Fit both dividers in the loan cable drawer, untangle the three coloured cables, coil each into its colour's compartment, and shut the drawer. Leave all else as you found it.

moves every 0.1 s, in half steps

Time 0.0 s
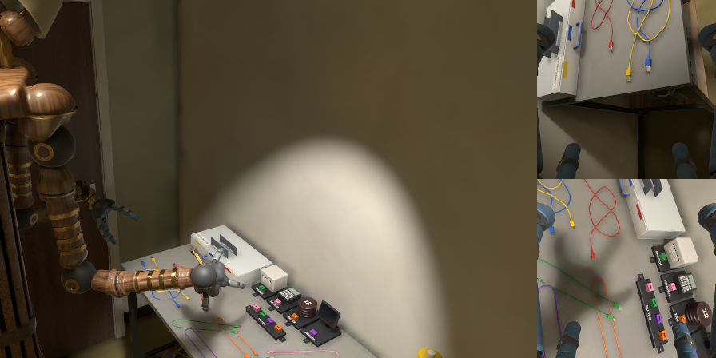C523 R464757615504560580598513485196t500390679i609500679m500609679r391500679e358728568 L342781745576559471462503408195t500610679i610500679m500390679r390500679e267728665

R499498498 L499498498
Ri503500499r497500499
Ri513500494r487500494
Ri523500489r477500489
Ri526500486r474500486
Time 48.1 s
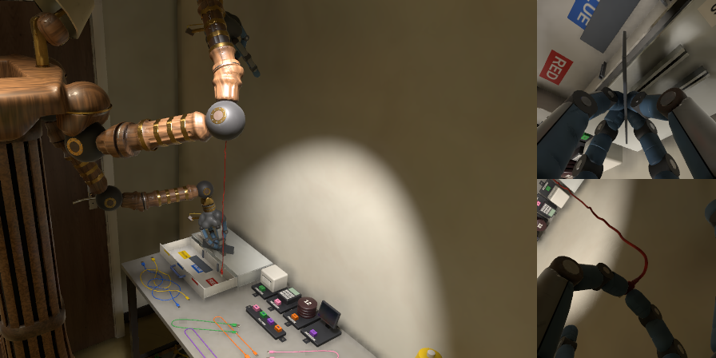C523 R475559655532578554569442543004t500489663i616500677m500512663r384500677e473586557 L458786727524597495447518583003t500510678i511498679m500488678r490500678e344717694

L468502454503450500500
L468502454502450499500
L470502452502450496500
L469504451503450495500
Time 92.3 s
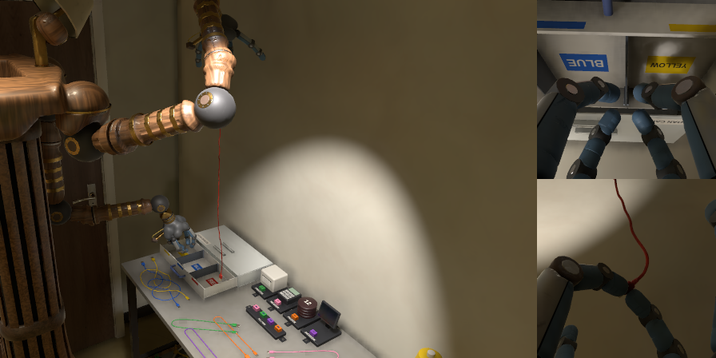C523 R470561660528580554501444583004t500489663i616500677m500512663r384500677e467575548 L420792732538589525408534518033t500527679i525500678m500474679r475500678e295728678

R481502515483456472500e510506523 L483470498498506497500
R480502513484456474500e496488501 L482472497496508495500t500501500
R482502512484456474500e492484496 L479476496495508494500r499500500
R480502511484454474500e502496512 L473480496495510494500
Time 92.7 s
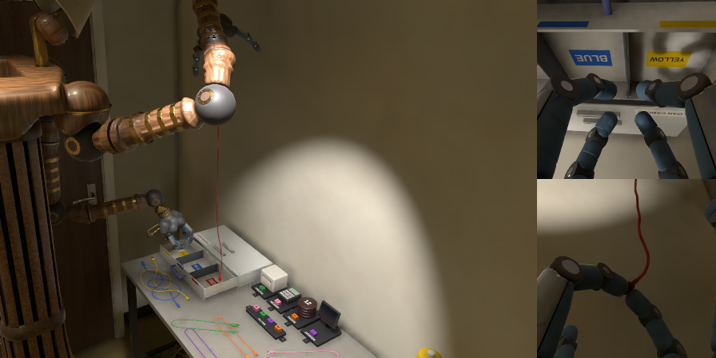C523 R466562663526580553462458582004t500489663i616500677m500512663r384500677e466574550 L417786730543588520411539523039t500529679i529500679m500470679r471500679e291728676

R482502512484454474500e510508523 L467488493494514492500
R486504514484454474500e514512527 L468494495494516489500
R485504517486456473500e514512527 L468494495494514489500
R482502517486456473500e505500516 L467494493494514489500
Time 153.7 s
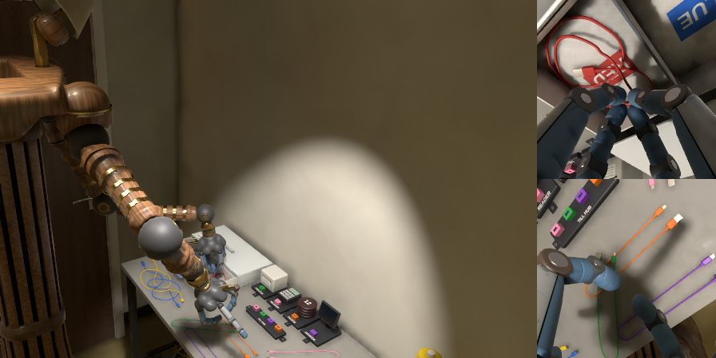C523 R477782595541588525428548449024t500478663i646500658m500522663r354500657e438648502 L459799699518598500432513572013t500519680i518501681m500487680r484500679e343718687

L490438497497496500500i509498496m500484495r492499499
L471438490491484495500t500501499i503499498m500492499
L448446480485472491500i501500500m500499501
L431458471481462489500i499500501
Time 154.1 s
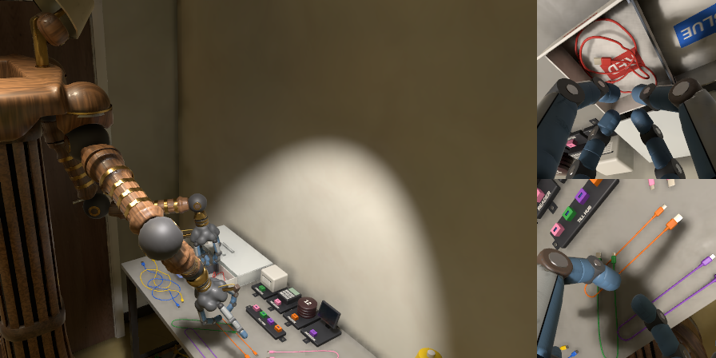C523 R477782595541588525428548449024t500478663i646500658m500522663r354500657e438649502 L452786695524597496423521560027t500522679i523500678m500476678r478500679e333722685

L424466466476456489500
L420472467474456490500
L421474466474458490500
L429476469475462492500
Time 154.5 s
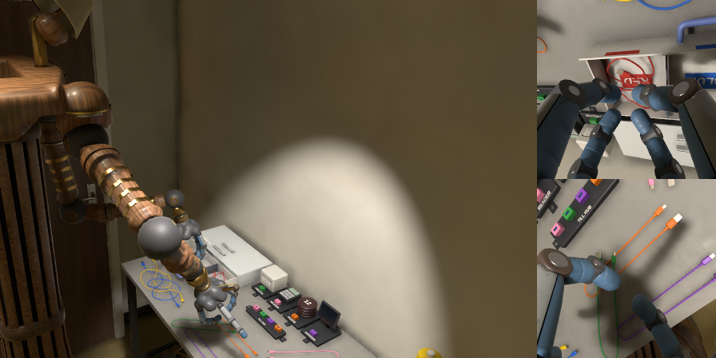C523 R477782595541588525428548449024t500478663i646500658m500522663r354500657e438648502 L435780687535593488411537526025t500522679i522500679m500478679r478500679e311727682

L442478475477468493500
L458484482482478497500
L470492488488486497500
R497498500 L484496492
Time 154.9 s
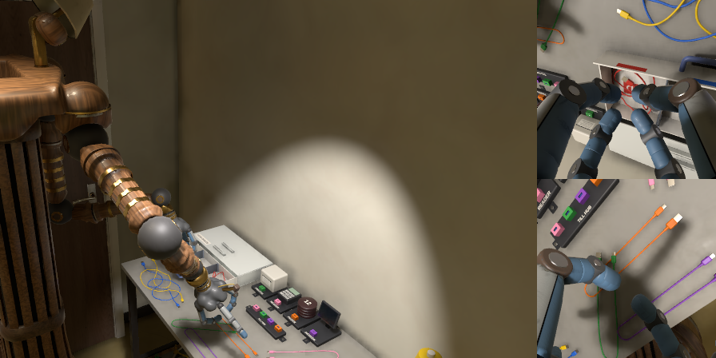C523 R477782595541588525428548449024t500478663i646500658m500522663r354500657e439648503 L427777683540590483410542508025t500522679i522500679m500478679r478500679e297728681

L493498498497498500500
hold
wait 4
L496500501
hold
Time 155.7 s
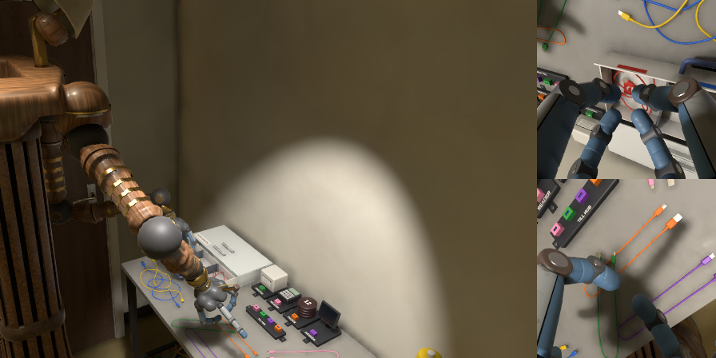C523 R477782595541588525428548449024t500478663i646500658m500522663r354500657e439648502 L427777683540590483409542507025t500522679i522500679m500478679r478500679e297728681

hold
L498500501
hold
Lt500504502i506500503m500496502r494500503
Lt500525507i531500509m500475507r470500509
Lt500555508i582500503m500444508r423500504
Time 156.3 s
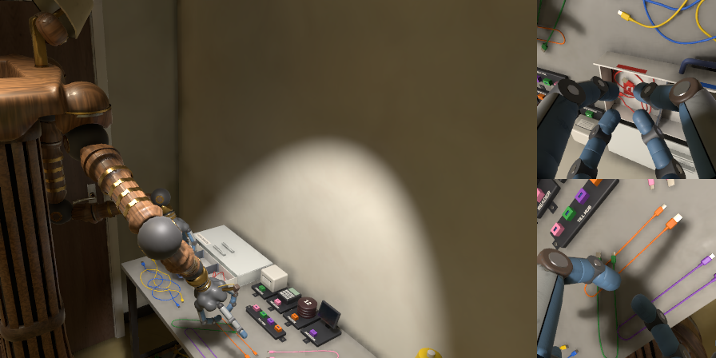C523 R477782595541588525428548449024t500478663i646500658m500522663r354500657e439648502 L427777683540590483409542507038t500529682i530500683m500472681r470500683e297728681

Lt500568502i604500484m500425500r392500482
Lt500561493i585500475m500436493r410500473
Lt500538491i551500474
Lr481500486
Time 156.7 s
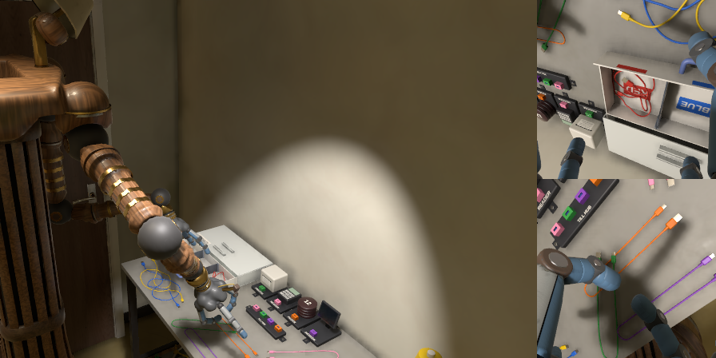C523 R477782595541588525428548449024t500478663i646500658m500522663r354500657e439648502 L427777683540590483409542507189t500605681i635500667m500396681r364500666e297728681

Li511500491m500494498r491500493
Lr492500493
Lt500499500i503500497
L497498500502502499500t500488500m500506500
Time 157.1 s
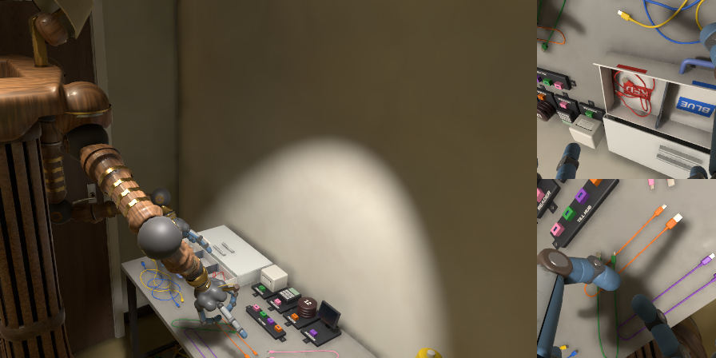C523 R477782595541588525428548449024t500478663i646500658m500522663r354500657e439648502 L427777683540590483409542507195t500611679i645500658m500390679r355500658e297728681

L496500498504506499500t500486500m500512500
L495502497506508498500t500489500m500511500
L495502494506510498500t500493500m500511500
L497504492509514498500t500495500m500511500
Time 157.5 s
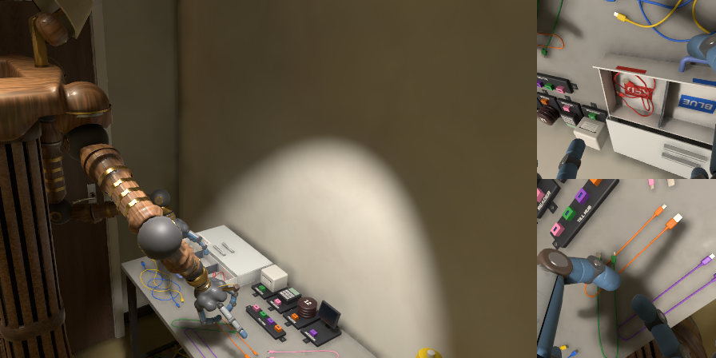C523 R477782595541588525428548449024t500478663i646500658m500522663r354500657e439648502 L427777682540590484411542514173t500596679i646500658m500403679r354500657e296728681

L497506492512518498500t500495500m500511500
L495506491513520497500t500494500m500511500
L495506491513520497500t500493500m500511500
L494506489513522497500t500493500m500511500
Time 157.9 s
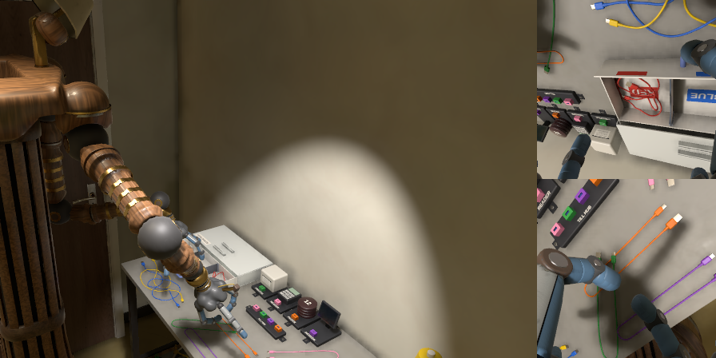C523 R477782595541588525428548449024t500478663i646500658m500522663r354500657e439648502 L427779680539591487415541532152t500588679i646500658m500417679r354500657e296728680

L494506489516524498500t500493500m500511500
L493508488516526498500t500492500m500511500
L493508488516526498500t500492500m500512500
L496508488516526498500t500492500m500512500
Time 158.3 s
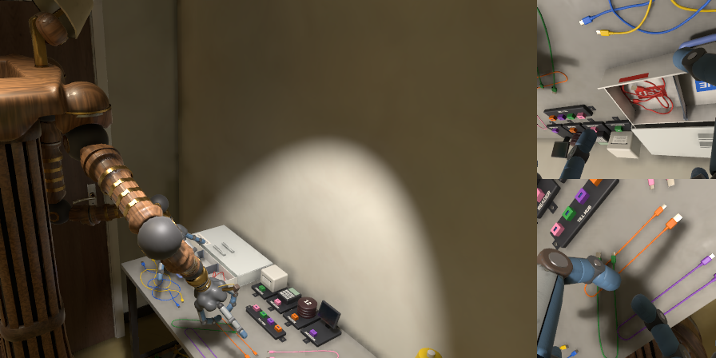C523 R477782595541588525428548449024t500478663i646500658m500522663r354500657e439648502 L426781678538592490424537553129t500579679i646500658m500430679r354500657e295728680

L496508488516526498500t500492500m500512500
L494508487516526498500t500492500m500512500
L493508488517524499500t500490500m500512500
L494508489517524499500t500489500m500513500
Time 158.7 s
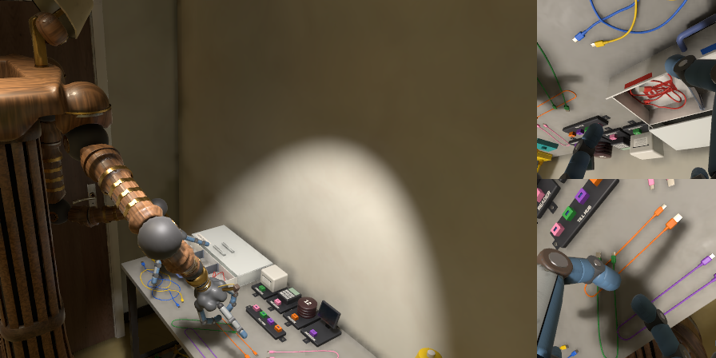C523 R477782595541588525428548449024t500478663i646500658m500522663r354500657e439648502 L425783675538593494437530572104t500569679i646500658m500444679r354500657e295728680

L496508488514526499500t500488500m500513496
L496508488514526499500t500488500m500513491
L494508489516526500500t500487500m500511488
L493508488516526500500t500487498m500512488
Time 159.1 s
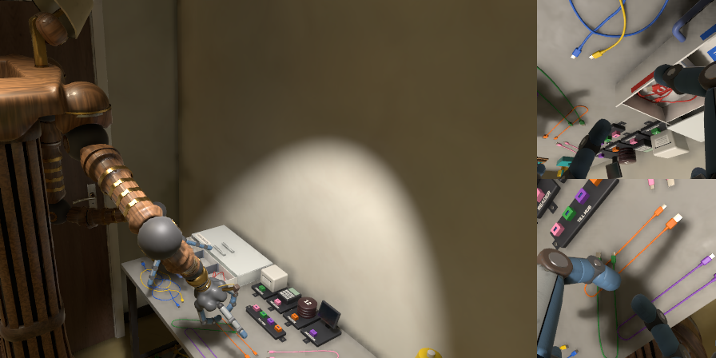C523 R477782595541588525428548449024t500478663i646500658m500522663r354500657e439648502 L425786672537593498453520586072t500553679i646500658m500461671r354500657e295728680

L494508487516526500500t500487492m500511492
L493508488516526500500t500488488m500511496
L494508489516526500500t500489487
L494508489517526502500t500488491m500506499
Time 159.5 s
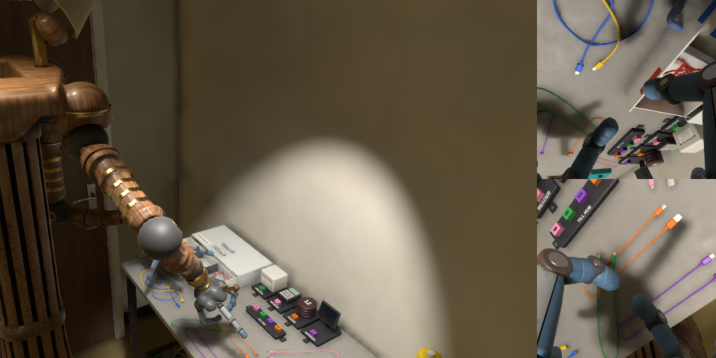C523 R477782595541588525428548449024t500478663i646500658m500522663r354500657e439648502 L424788670536593502472509596043t500537667i646500658m500473663r354500657e295728680

L494508487517526502500t500491495m500506499
L494508487514526502500t500493499m500505500
L496508488514526502500t500496500
L494508489515526503500t500496500
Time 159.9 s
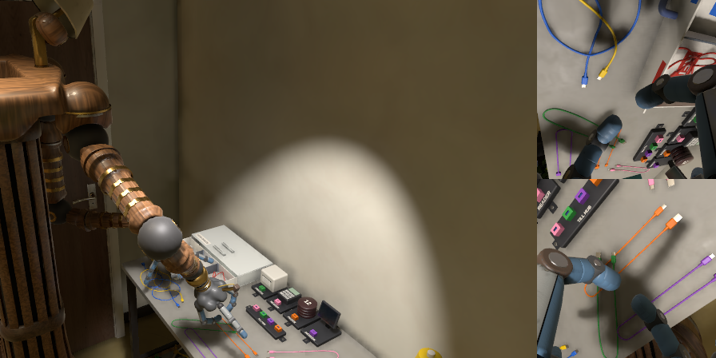C523 R477782595541588525428548449024t500478663i646500658m500522663r354500657e439648502 L424790667535593506493496600028t500527663i646500658m500479663r354500657e296728680

L493508488515526503500t500496500
L493508488515526503500t500499499m500501499
L494508487515526503500t500497498i497500503m500504497r502500502
L496508488515526503500t500497500i501500500m500500499r500501500
